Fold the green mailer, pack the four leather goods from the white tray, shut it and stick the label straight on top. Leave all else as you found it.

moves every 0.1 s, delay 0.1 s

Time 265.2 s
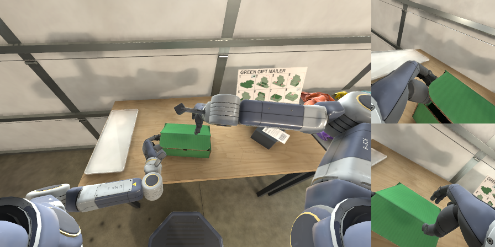C549 R510602340485599505495494600061t515509624i523585625m506584625r490540566l478539559e599555305 L471631341539545580584519449002t517463625i526443627m506450625r490458559l478459553e400612270 E500549

R475505504499483499500e491501507
R478508504499485499500
R487514502499490500500
R494518501
R499513501500499500500
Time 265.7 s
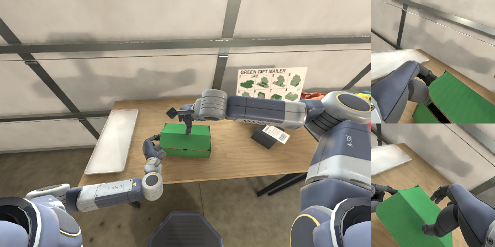C549 R500608342486599499470497595061t515509624i523585625m506584625r490540566l478539559e594558309 L471631341539545580584519449002t517463625i526444627m506450625r490458559l478459553e400612270 E500549

hold
hold
hold
R501499494500505500500 Lt500496499i499504499
R502499489500510500500 Lt499500500i500501500
R501500487500512500500 Lt500502500i500499500m500498500
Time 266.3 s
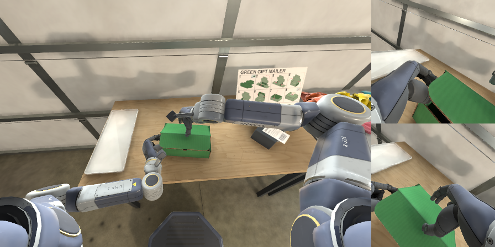C549 R500610342486599499472497596061t515509624i523585625m506584625r490540566l478539559e593560309 L471631341539545580584519449002t517463625i526443627m506450625r490458559l478459553e400612270 E500549

R501500488500511500500e492495505 L500499499500502500500t500503500i499497500m500497500
R501500493500507500500e494496503 L500499497500508501500t500504500i500495500m500495500e486490493
L499498493500514501500t499507500i500491499m500490501r500500502l500500501e476480485
L494496487499514500500t499514500i498486498m500482501r500502503l500501504e472476479
L489495482498511501500t499520499i499483498m500476500r500502503e473476475
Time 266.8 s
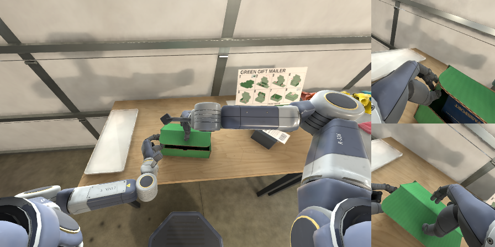C549 R500610337486599501487497599061t515509624i523585625m506584625r490540566l478539559e590559311 L471631340547546575577520440013t517468625i526437627m506444625r490458560l478459554e395608266 E500549

L483492481496510503500t499521499i498481499m500477500r500502503l501501504e473473468
L479488483494510504500t499513500m500484500r500500502e473466463
L478485488493512505500t499506500r500500502e474455467
Rt500500501 L479483494493514507500l500500501e477446476
L483485501495515508500r500500502e483448485
